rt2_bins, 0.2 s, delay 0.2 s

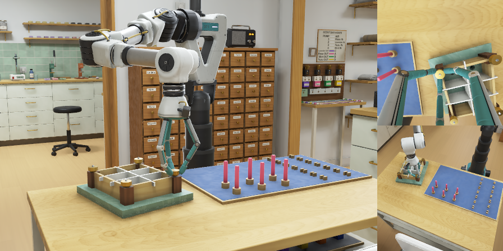R 538 -501 843, 0 0 -100, -68 -73 0, 21, tips 0 -17 198, 15 8 199, -15 8 199. Base. Camera 1464 -1134 1145, -80 58 -16, 59 81 0

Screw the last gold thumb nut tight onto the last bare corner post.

0 127 128 128 128 128 160 217 128 127 128 130 129 128 127 128 128 128 128 128
